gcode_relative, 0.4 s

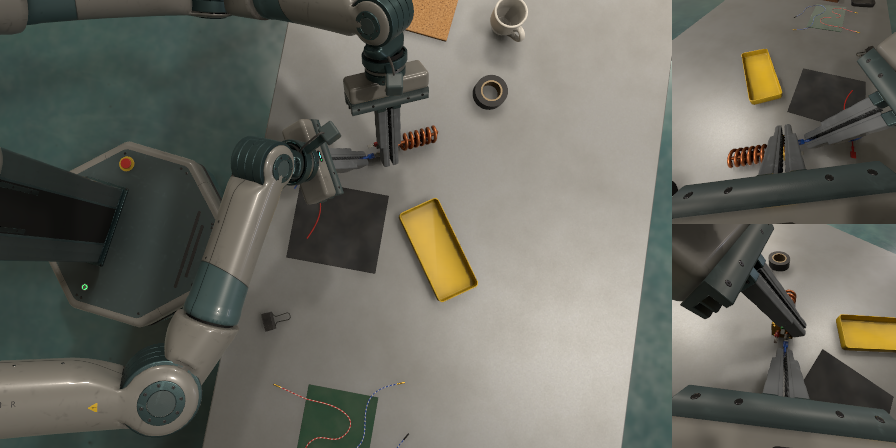R 629 282 27, 48 35 -80, 58 -82 -1, 4. L 681 300 45, 29 -57 -77, -85 -52 7, 5. Camera 648 84 906, -3 8 -100, 96 28 0

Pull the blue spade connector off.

T1 G91 G1 X-3.6 Y5.7 Z-0.4 A-0.4 B-0.4 C-6.5 S0.0
T2 G91 G1 X-0.2 Y0.2 Z0.0 A0.0 B0.0 C0.0 S0.0
